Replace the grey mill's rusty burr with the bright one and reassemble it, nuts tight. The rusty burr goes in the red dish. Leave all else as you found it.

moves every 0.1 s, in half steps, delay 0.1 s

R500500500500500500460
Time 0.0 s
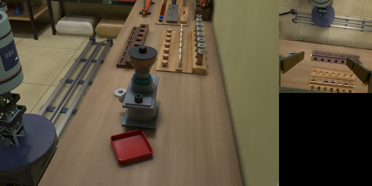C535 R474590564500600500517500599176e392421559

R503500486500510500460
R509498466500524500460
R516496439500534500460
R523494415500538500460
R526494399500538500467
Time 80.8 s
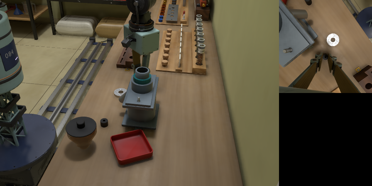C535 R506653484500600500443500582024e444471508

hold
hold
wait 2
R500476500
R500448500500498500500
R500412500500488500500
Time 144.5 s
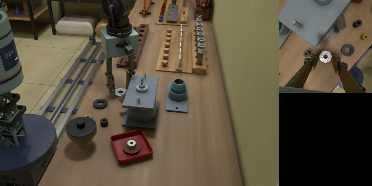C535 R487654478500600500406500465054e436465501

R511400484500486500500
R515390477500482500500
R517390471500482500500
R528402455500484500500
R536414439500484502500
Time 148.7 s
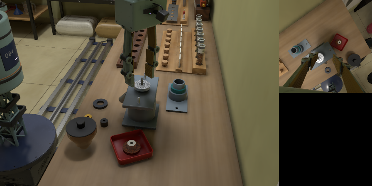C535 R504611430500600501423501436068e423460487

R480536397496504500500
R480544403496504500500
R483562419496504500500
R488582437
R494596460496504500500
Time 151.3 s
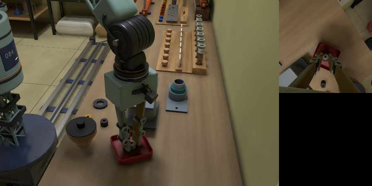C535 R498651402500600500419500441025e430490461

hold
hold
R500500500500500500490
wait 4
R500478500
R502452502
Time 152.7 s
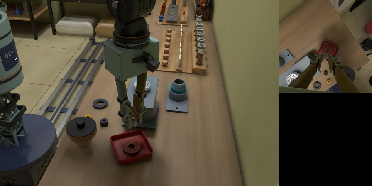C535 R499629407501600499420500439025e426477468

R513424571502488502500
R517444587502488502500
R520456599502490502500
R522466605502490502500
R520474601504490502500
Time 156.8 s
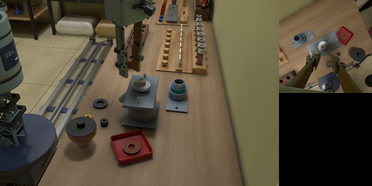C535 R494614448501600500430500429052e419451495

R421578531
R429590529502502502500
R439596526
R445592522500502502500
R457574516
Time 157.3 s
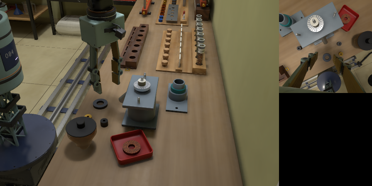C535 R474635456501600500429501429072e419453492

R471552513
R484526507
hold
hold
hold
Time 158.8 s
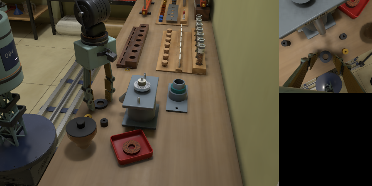C535 R468655459500600500429500430070e426463487

R500500500500500500460
R500500500500500500490
R500500500500500500490
R500500500500500500490
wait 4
R502480500
R506454498
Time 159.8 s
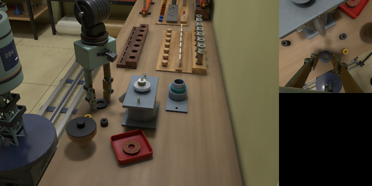C535 R468654459500600500429500430054e426463487

R518424493
R535408485500498500500
R547402480
R553402478
R563410474
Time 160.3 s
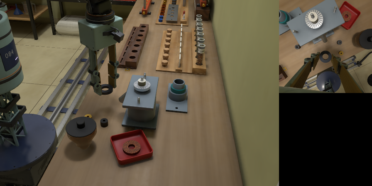C535 R475633456500600500430500429054e419453492

R569418471500498500500
R577424467
R581428465
R587444465
R587464465
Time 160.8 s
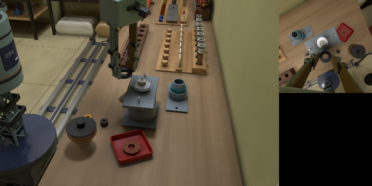C535 R494613448499600500430499428054e418451495

R571492471500498498500
R547512480
R522516491
R508506496
hold
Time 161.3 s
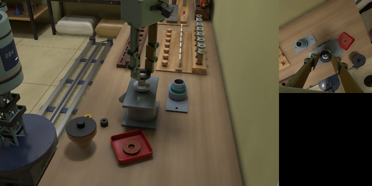C535 R507612443499600501431500428054e426459492

hold
R500512500
R500524500
R500532500
R500530500
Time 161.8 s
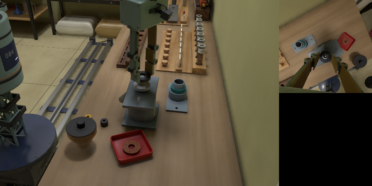C535 R507615443500600500431500428054e426459492

R500528500
R500524500
R500514500
hold
hold
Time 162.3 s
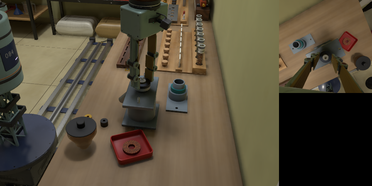C535 R507620443500600500431500428054e428463491

hold
R500502500500500500513
hold
hold
hold
hold
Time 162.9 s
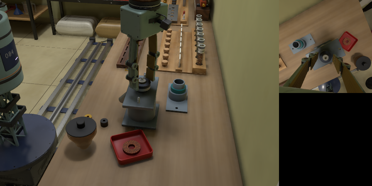C535 R507621443500600500431500428068e428463491

hold
R498480500
R494460500
R476448497
R456454494500500500472
R428476491500504500500
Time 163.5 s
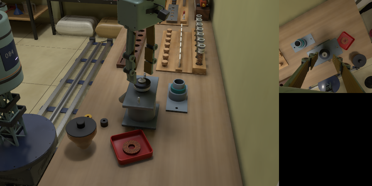C535 R504613443500600500431500428068e425458492

R410498490500506500500
R404530488500508502500
R412552491502508502500
R418566491502508502500
R422572491500508502500
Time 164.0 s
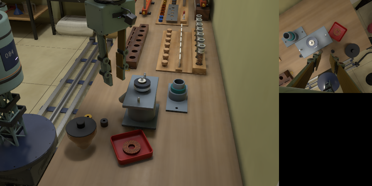C535 R482618440501600500427501432040e414450490

R428576491500508502500
R432580493500508504500
R438582494500508504500
R446580494498506502500
R460564496498506502500
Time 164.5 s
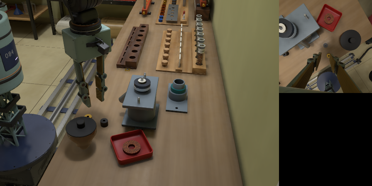C535 R464639438500600501422501437040e413455481

R472542497
R488518500500502500500
R496506500
hold
hold
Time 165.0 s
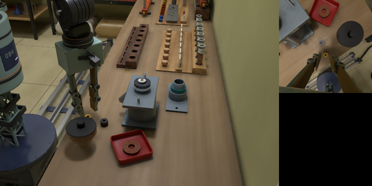C535 R459646438500600500420501439040e414460476

R498520500
R498540500
R500546500
R500532500
R500514500
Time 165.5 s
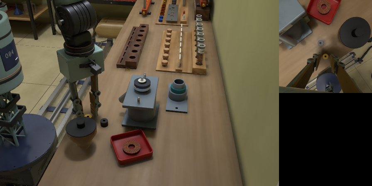C535 R459653438500600501421500439040e417464473

hold
R500498500
R500500500500500500460
hold
hold
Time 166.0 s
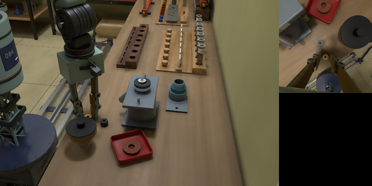C535 R459655438500600500421500439034e418465473

hold
hold
hold
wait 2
R504476500
R512452500
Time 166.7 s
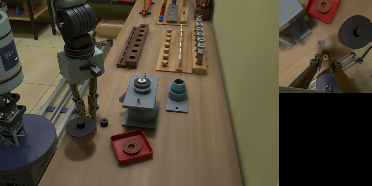C535 R459655438500600500421500439023e418465473

R530424505500498500500
R550414506500494502500
R566406509500492502500
R572408509500492500500
R578414509500492500500
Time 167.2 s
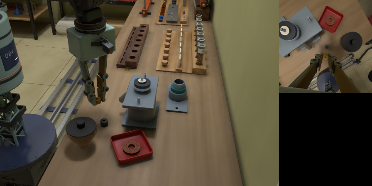C535 R470634439500600500423499436023e415456482

R582418509502492500500
R586422509502492500500
R588428509500492498500
R594442510500492498500
R596462510500492498500
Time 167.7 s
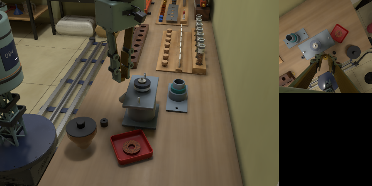C535 R492613442499600500428499431023e417452491

R582490509500494498500
R556506506500496496500
R528510503
hold
hold
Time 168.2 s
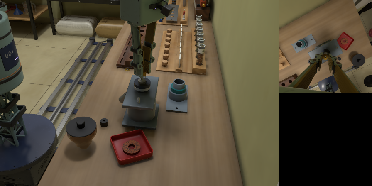C535 R507611443499600500431499428023e425458493

hold
R500510500
R500518500
R500522500
R500516500
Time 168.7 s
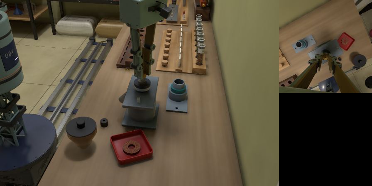C535 R507613443500600500430500428023e425458493

R500508500
hold
hold
R500504500
R500508500
R500508500500502500500
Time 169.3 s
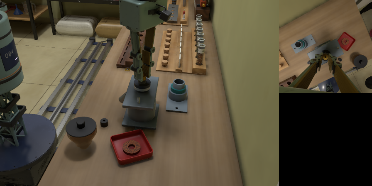C535 R507615443500600500430500428023e426459492

R500504500500510500500
R500504500500536500500
R500504500500566500500
R500504500500582500500
R500504500500586500500
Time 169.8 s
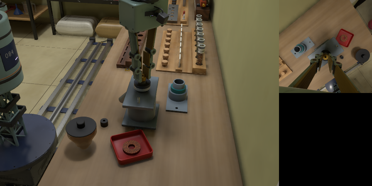C535 R507616443500600500415500447023e426460492

R500504500500586500500
R500504500500586500500
R500504500500586500500
R500504500500586500500
R500504500500586500500
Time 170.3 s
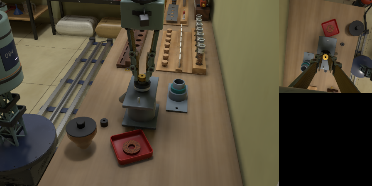C535 R507616443500600500402500521023e426460492

R500504500500586500500
R500504498500586500500
R500504500500588500500
R500504500500586500500
R500504500500586500500
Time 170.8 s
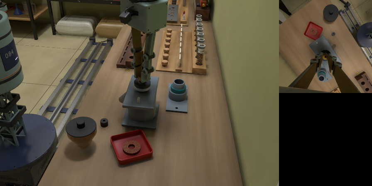C535 R507616443500600500444500583023e426460492

R500504498500586500500
R500504498500586500500
R500504500500586500500
R500504500500586500500
R500504500500586500500
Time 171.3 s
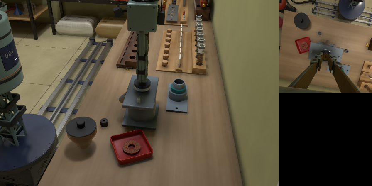C535 R507616443500600500517500599023e426460492

R500504498500586500500
R500504498500586500500
R500504498500586500500
R500504500500586500500
R500502500500586500500
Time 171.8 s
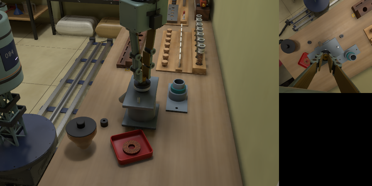C535 R507616443500600500581500559023e426460492

R500502500500586500500
R500502498500586500500
R500502498500586500500
R500502500500586500500
R500502500500584500500
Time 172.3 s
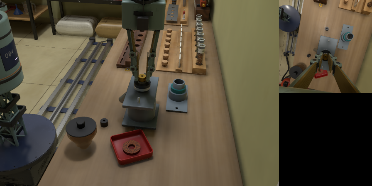C535 R507616443500600500599500486023e426460492

R500502500500584500500
R500502498500584500500
R500502498500584500500
R500502500500586500500
R500502500500586500500
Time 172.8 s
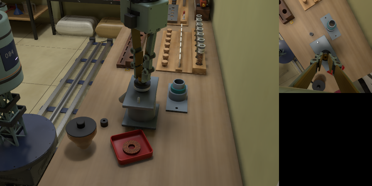C535 R507616443500600500561500421023e426460492

R500502500500584500500
R500502500500584500500
R500502500500584500500
R500502500500580500511
R500502498500550500500
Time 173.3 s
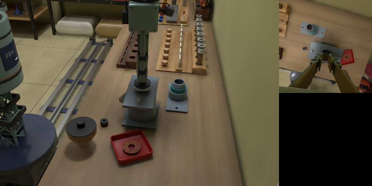C535 R507616443500600500489500401023e426460492

R500502498500520500500
hold
hold
hold
R500500502500464500500
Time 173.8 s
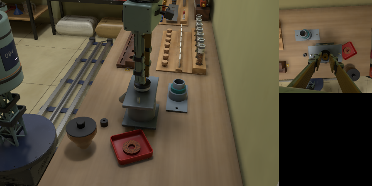C535 R507616443500600500467500406034e426460492

R500500502500430500500
R500500500500414500500
R500500500500414500500
R500500500500416500500
R500500500500414500500
